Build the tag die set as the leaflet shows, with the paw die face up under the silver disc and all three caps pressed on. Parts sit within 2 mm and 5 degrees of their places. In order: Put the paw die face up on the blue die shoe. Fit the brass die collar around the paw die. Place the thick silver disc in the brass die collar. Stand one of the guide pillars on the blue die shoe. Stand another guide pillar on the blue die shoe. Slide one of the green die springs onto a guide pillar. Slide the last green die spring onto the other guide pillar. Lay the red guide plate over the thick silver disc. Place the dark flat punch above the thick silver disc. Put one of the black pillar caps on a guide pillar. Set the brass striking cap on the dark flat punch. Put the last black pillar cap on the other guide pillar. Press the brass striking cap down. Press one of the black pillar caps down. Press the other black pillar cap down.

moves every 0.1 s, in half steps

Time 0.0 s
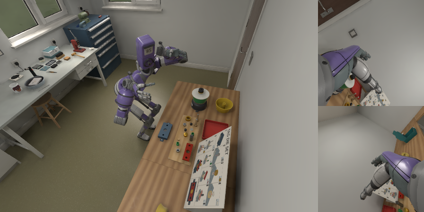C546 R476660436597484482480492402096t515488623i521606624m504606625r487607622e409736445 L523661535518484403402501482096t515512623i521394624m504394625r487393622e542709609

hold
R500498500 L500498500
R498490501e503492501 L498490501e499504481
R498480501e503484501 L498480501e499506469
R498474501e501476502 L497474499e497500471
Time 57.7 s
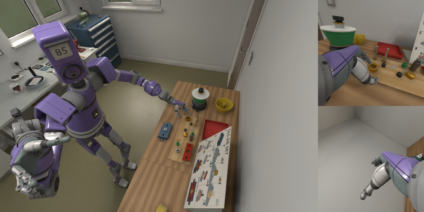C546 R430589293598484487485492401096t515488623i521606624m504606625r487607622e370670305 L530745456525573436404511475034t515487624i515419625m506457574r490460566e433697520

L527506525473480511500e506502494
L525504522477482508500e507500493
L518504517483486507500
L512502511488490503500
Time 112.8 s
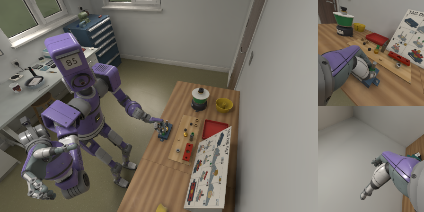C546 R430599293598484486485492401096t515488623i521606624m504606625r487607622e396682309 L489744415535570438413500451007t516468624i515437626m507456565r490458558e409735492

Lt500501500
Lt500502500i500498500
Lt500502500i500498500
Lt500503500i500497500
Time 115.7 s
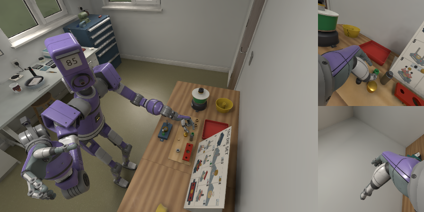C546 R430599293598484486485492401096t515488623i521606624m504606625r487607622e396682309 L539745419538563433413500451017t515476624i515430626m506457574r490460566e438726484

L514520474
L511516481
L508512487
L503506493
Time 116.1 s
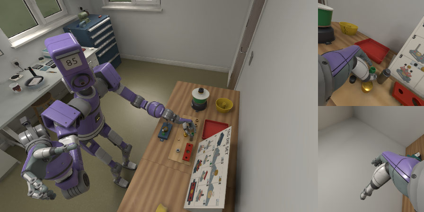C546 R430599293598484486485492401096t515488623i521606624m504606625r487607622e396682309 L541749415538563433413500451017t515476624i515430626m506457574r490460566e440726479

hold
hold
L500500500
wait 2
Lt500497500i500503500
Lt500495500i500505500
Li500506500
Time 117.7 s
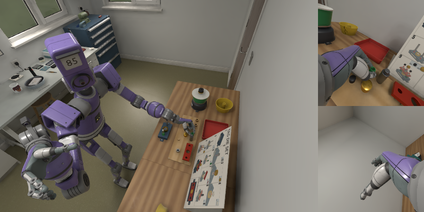C546 R430599293598484486485492401096t515488623i521606624m504606625r487607622e396682309 L541747415539563433413500451007t515469624i516439625m506456572r490460563e440726479

L455452523500504500500m500500497r500500497
L428452536500506500500m500500497r500500497e464504572
L410454546500508500500e454500586
L406458547498508501500m500500497r500499498e449496585
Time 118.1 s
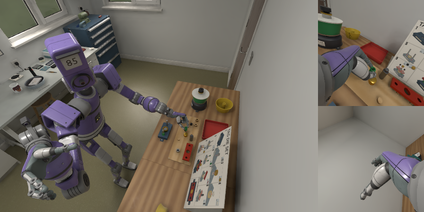C546 R430599293598484487485492401096t515488623i521606624m504606625r487607622e396682309 L527737422537563432412501453007t515469624i515439626m506456569r490460560e433727492

L405460545498510501500
L405462545500510500500m500500497
L408466545500508500500r500499499
L412472545500508500500e443470577
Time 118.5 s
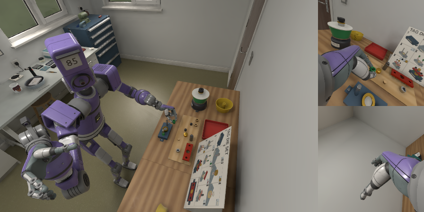C546 R430599293598484487485492401096t515488623i521606624m504606625r487607622e396682309 L507728432532563429409501459007t515469624i515439626m506456565r490458558e420724509

L435488532
L459504521500504500500
L482508510
L495502503
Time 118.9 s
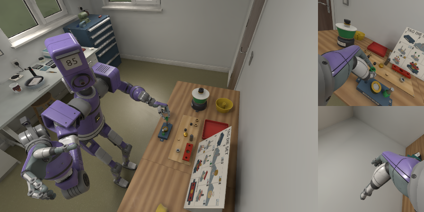C546 R430599293598484487485492401096t515488623i521606624m504606625r487607622e396682309 L496728437530563428408501462007t515469624i515439626m506456565r490458558e412721518

L500500500498502501500
hold
hold
hold
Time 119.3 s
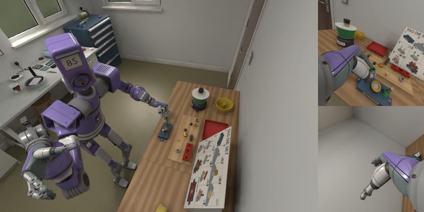C546 R430599293598484486485492401096t515488623i521606624m504606625r487607622e396682309 L496728437529562428407500462007t515469624i515439626m506456565r490458558e412720518

L500506500
L500512500
L500514500
L500512500
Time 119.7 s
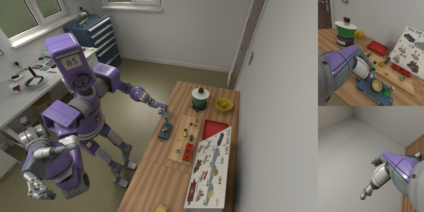C546 R430599293598484486485492401096t515488623i521606624m504606625r487607622e396682309 L496730437529562428407500462007t515469624i515439626m506456565r490458558e411721518

L500508500
hold
hold
hold
L500514500
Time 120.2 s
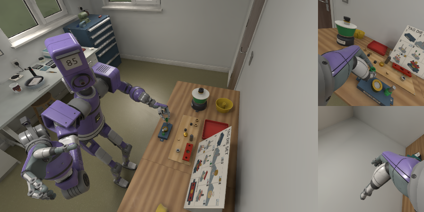C546 R430599293598484486485492401096t515488623i521606624m504606625r487607622e396682309 L497731437529562428407500462007t515469624i515439626m506456565r490458558e411721518

L500530500
L500540500
L500540500
L500536500e489506495
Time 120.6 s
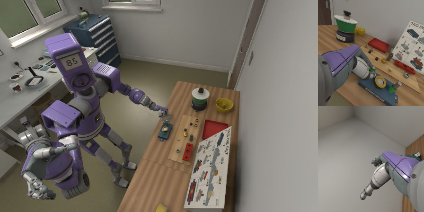C546 R430599293598484486485492401096t515488623i521606624m504606625r487607622e396682309 L496739437529563428407500462007t515469624i515439626m506456565r490458558e408723516

L500530500e492504496
L500524500e494504494
L500516500e494504494
L500508500e498502497
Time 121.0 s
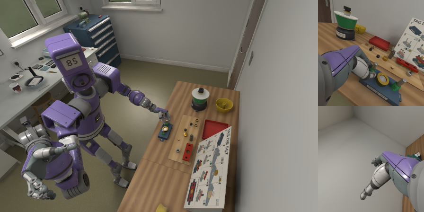C546 R430599293598484486485492401096t515488623i521606624m504606625r487607622e396682309 L497744437529562428407500462007t515469624i515439626m506456565r490458558e406724515

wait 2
L500500500
hold
Lt501494498i501506498
L500502500t500498500i500502500
Lt500501500i500499500
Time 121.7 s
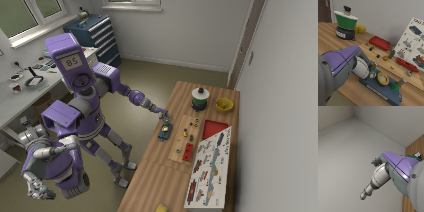C546 R430599293598484486485492401096t515488623i521606624m504606625r487607622e396682309 L497744437529562428407500462007t515469624i515438626m506456565r490458558e406724515

L500502500t500501500i500499500
Lt500502500i500498500
Lt500502500i499498500
Lt500505500i499494500m500500501r500500501
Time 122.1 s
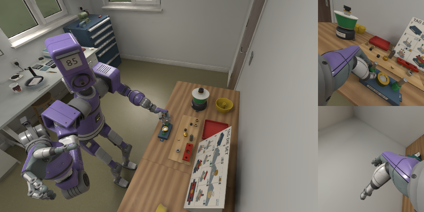C546 R430599293598484486485492401096t515488623i521606624m504606625r487607622e396682309 L497744437529562428407500462010t515472625i515436626m506456565r490458558e406724515

Lt500503500i500495499m500501505r500501504
Li500497499m500500504r500501505
Lm500500504r500501505
L500496500502500499500m500499504r500501504
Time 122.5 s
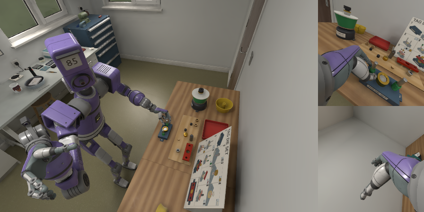C546 R430599293598484486485492401096t515488623i521606624m504606625r487607622e396682309 L497744437529562428407500462016t515475625i515431625m506456569r490459563e406724515

L504480495504502499500m500500502r500501503
L510462486508506502500m500500502
L523458470516512502500m500500502r500500501
L532464454524518500500
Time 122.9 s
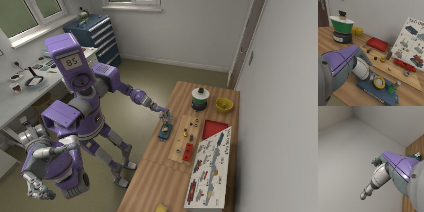C546 R430598293598484486485492401096t515488623i521606624m504606625r487607622e396682309 L499738434526567431406502467016t515475625i515431625m506457572r490460566e414722515

L537476448527520501500m500500502
L540484444529522500500
L540490444529522500500
L540494444527522501500
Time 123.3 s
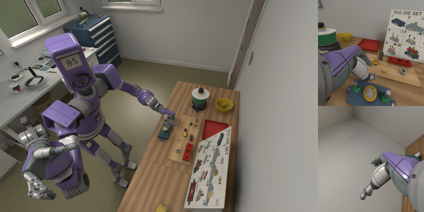C546 R430599293598484486485492401096t515488623i521606624m504606625r487607622e396682309 L507735422516581444402507483016t515475625i515431625m506457574r490460566e434720505

L539496443527522501500e574478445
L540496442529522500500
L539498443529522500500
L537500444527520501500
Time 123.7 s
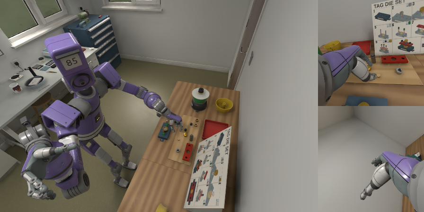C546 R430599293598484486485492401096t515488623i521606624m504606625r487607622e396682309 L515735410507591460400508501016t515475625i515431625m506457574r490460566e449715492

L539498443527520501500
L539498443529522500500
L539500443529522500500
L537504444526520499500
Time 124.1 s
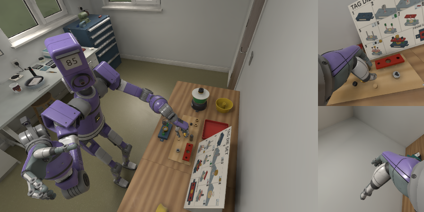C546 R430599293598484486485492401096t515488623i521606624m504606625r487607622e396682309 L523735399502598480402505519016t515475625i515431625m506457574r490460566e460708476

L535506445526520499500
L533510449524520500500
L525514462519514499500
L516518477512508499500
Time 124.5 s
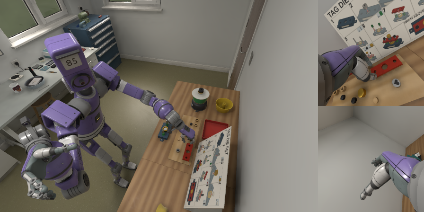C546 R430599292598484486485492401096t515488623i521606624m504606625r487607622e396682309 L530737389500600498406500533016t515475625i515431625m506457574r490460566e465700460

L508512490
hold
hold
hold
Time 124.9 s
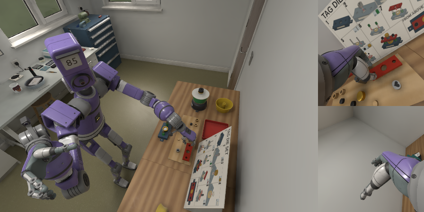C546 R430598293598484486485492401096t515488623i521606624m504606625r487607622e396682309 L531739388500600500406500534016t515475625i515431625m506457574r490460566e465699458

hold
Lt500504501i500495502m500500505
Lt500515502i501485503m499495522
Lt500528501i504473501m498473543
Lt500531498i508471497m498447543
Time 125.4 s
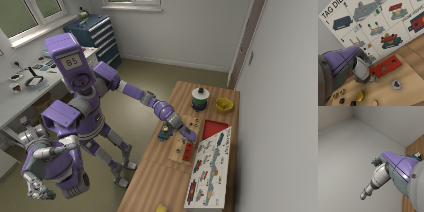C546 R430599293598484486485492401096t515488623i521606624m504606625r487607622e396682309 L531739388500600500406500534042t515490627i516414628m505451600r490460566e465699458

Lt501522496i506480496m500448526
Li505490497m502463507
Lm502483500
hold
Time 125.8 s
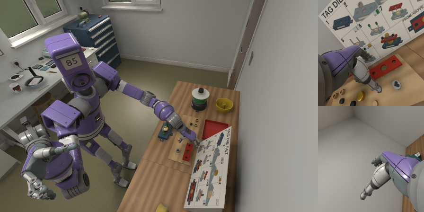C546 R430599293598484486485492401096t515488623i521606624m504606625r487607622e396682309 L531739388500600500406500534096t516511623i523394624m506396626r490460566e465700458

hold
hold
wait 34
L499506496t499491502i500508502m500504500
L498510489t499486502i500514502m500509500
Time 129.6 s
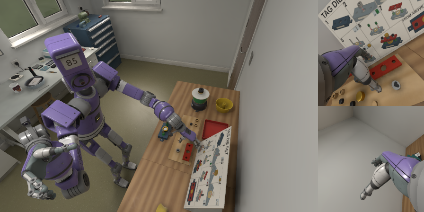C546 R430599293598484486485492401096t515488623i521606624m504606625r487607622e396682309 L531739387500600500406500534095t515507624i524399625m506396625r490460566e465700457

L497510488t500484501i500515501m500512500
L498510487t500489500i500511500m500512500
L499512488t500490500i500510500m500512500
L498510487t500494500i500504500m500512500
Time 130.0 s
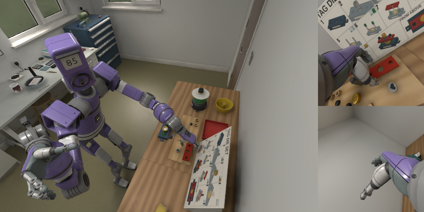C546 R430599293598484486485492401096t515488623i521606624m504606625r487607622e396682309 L531742384500600500406500534063t515491625i524415626m506412625r490460566e464700455

L497510488i500504500m500505500
L497512488t500501500i500499500
L498512489t500492499i500504499m500503499r500500499
L499512488t500499500i500501500m500502500r500500501
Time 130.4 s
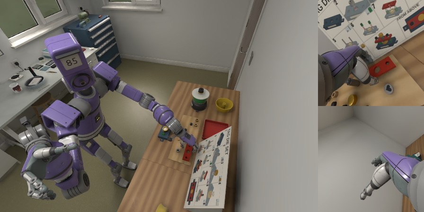C546 R430599293598484486485492401096t515488623i521606624m504606625r487607622e396682309 L530744382500600500406500534054t515486624i524418625m506417625r490460565e463700452

L499516488t500492500i500504500m500505500r500500499
L498520489t500503500i500499500m500500501r500500501
L498522494i500499500
L499522498i500499500m500499500
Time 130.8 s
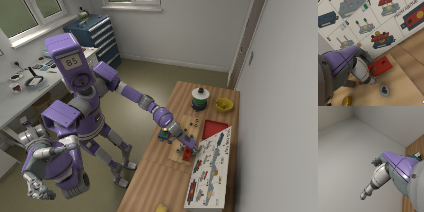C546 R430599293598484486485492401096t515488623i521606624m504606625r487607622e396682309 L530749380500600500406500534055t515488624i524417625m506418626r490460566e462701450

L500514500
hold
hold
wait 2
Lt500494500i500505500m500505500
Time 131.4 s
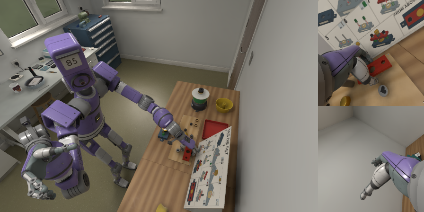C546 R430599293598484486485492401096t515488623i521606624m504606625r487607622e396682309 L530750380500600500406500534055t515488624i524418626m506418625r490460566e462701449

hold
Li500505500m500505500
Lt500496500i500505500m500505500
Lt500496500i500505500m500505500
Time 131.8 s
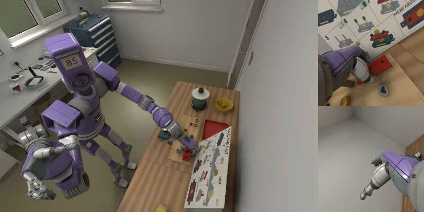C546 R430599293598484486485492401096t515488623i521606624m504606625r487607622e396682309 L530750380500600500406500534042t515482624i524425626m506425625r490460566e462701449

Li500506500m500505500
Lt500498500i500501500m500501500
Lt501492499i499503499m500503499r500500498
Lt501486498i499505499m500505498r500500497
Lt501485497i499506499m500506498r500500497
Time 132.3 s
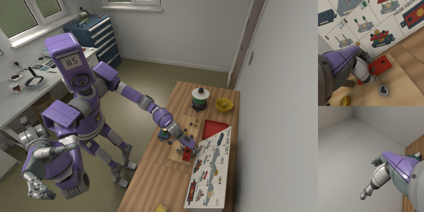C546 R430599293598484486485492401096t515488623i521606624m504606625r487607622e396682309 L530750380500600500406500534040t515481624i523426625m506426625r490460564e462701449

L496492505t501485497i500508499m500508498r500500497
L489478512502502499500r500500497
L477466530r500500497e507508550
L458462552500500500500r500500497e505516579
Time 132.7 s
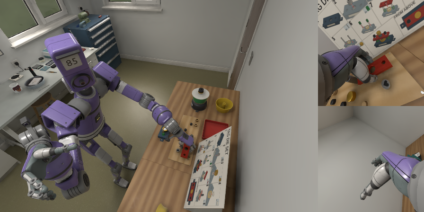C546 R430599292598484487485492401096t515488623i521606624m504606625r487607622e396682309 L526745384501600500406501535039t515481624i524426626m506426625r490460560e463702455

L443466570
L438464576r500499497
L437466579
L439468577
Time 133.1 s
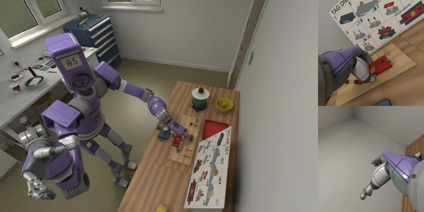C546 R430598293598484487485492401096t515488623i521606624m504606625r487607622e396682309 L513737401501600500406501535039t515481624i524427626m506426625r490459557e461707475

L439468577r500499499
L437468579e482494584
L439472575
L439476575r500499499
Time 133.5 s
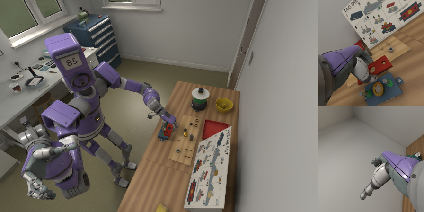C546 R430598293598484487485492401096t515488623i521606624m504606625r487607622e396682309 L500731417501600500406501535039t515481624i524427626m506426625r490458556e456707493

L449488561
L465500545
L482508524
hold
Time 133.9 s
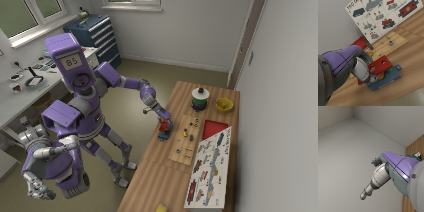C546 R430599293598484487485492401096t515488623i521606624m504606625r487607622e396682309 L493731425501600500406500535039t515481624i524427626m506426625r490457556e452706504

hold
hold
hold
hold
L500506500
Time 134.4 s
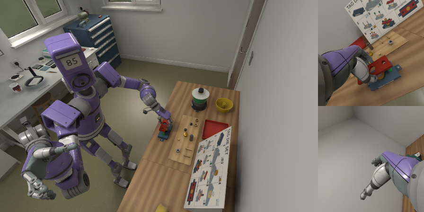C546 R430599293598484486485492401096t515488623i521606624m504606625r487607622e396682309 L493731425500600500406500535039t515481624i524427626m506426625r490457556e452706504

L501512502
L501514502
L500512500
L499508498
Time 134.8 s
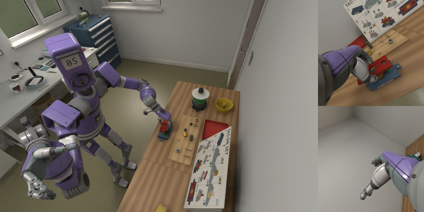C546 R430599293598484486485492401096t515488623i521606624m504606625r487607622e396682309 L493734425500600500406500535039t515481624i524427626m506426625r490457556e451707504

hold
hold
hold
L500514500
L500528500
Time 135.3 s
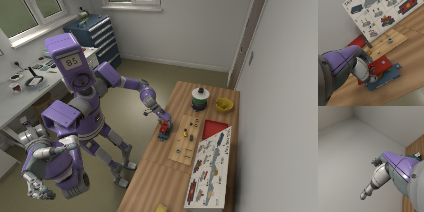C546 R430599293598484486485492401096t515488623i521606624m504606625r487607622e396682309 L493736425500600500406500535039t515481624i524427626m506426625r490457556e450707504

L500528500
L501518502
L500510500
hold
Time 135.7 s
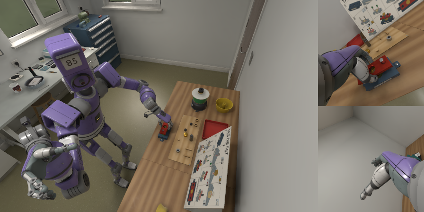C546 R430599293598484486485492401096t515488623i521606624m504606625r487607622e396682309 L494740425500600500406500535039t515481624i524427626m506426625r490457556e448709505

hold
hold
L500500500t500492499i499504499m500504499
L500502500t499500500i500501500m500501500
Lt500501500i500499500m500499500
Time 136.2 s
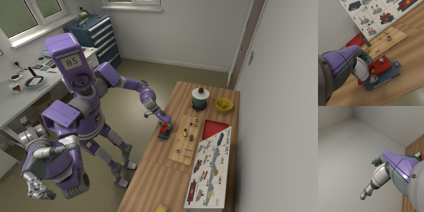C546 R430599293598484486485492401096t515488623i521606624m504606625r487607622e396682309 L494740425500600500406500535041t515482624i524426626m506426626r490457556e448709505

Lt500501500i500498500m500498500
Lt500501500i500497500m500497500
Lt500502500i500497500m500497500
Lt500505500i500495500m500495500r500501504
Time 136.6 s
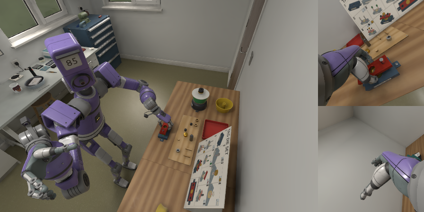C546 R430599293598484486485492401096t515488623i521606624m504606625r487607622e396682309 L493740425500600500406500535046t515484624i524423626m506422626r490457556e448709505

Lt500503500r500501505
Lr500501505
L500496500r500501505
L503480501496496501500r500501505
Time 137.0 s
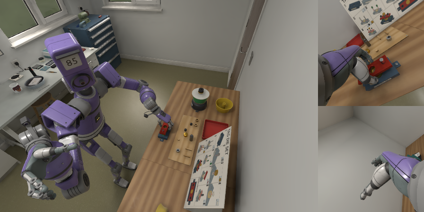C546 R430599293598484486485492401096t515488623i521606624m504606625r487607622e396682309 L493740425500600500406500534052t515487624i524419626m506419626r490459563e448709505

L507460500490492500500r500501504
L521454495483488500500
L535458491477484501500
L545472489472482502500e505498497
